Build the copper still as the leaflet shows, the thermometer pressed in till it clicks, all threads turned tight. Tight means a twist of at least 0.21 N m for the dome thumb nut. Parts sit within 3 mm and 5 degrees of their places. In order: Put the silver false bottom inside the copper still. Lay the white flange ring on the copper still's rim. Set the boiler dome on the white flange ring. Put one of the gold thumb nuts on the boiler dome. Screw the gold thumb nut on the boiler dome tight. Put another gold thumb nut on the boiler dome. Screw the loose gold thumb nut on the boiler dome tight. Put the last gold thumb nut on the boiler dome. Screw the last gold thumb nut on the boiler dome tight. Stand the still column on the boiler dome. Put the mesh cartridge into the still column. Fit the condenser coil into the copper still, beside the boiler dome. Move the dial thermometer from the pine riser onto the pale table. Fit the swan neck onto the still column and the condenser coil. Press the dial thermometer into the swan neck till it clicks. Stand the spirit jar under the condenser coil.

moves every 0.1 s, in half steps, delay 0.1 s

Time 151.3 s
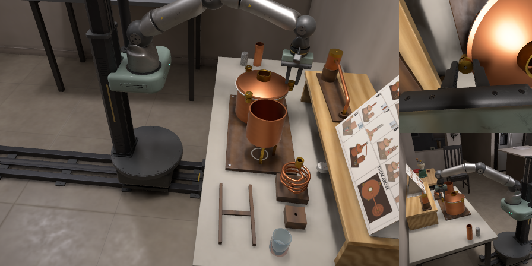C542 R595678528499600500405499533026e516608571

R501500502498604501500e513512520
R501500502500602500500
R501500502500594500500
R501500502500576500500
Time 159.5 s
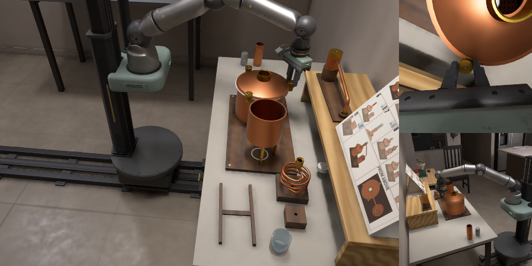C542 R595678528499600500463499593026e519610575

R501498502499546498500
R501498502499528498513
hold
R501498502500498500500
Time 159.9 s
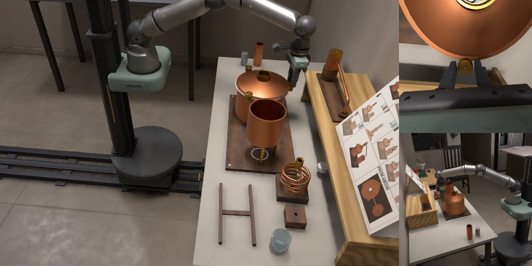C542 R595678529499600500493500600039e519610576

R499500498500478500500
R499502498500454500500e500502500
R500500500500428500500
R500502500501406502500
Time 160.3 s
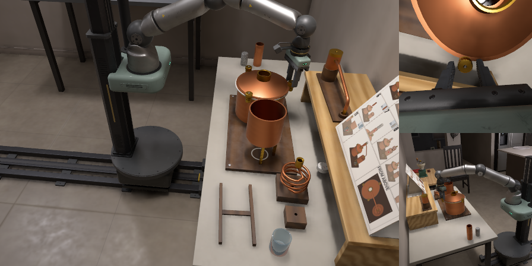C542 R595678529499600500469500595039e519610576

R499500498500398500500
R499502498502396499500
R498500501503396501500
R500498500501396502500
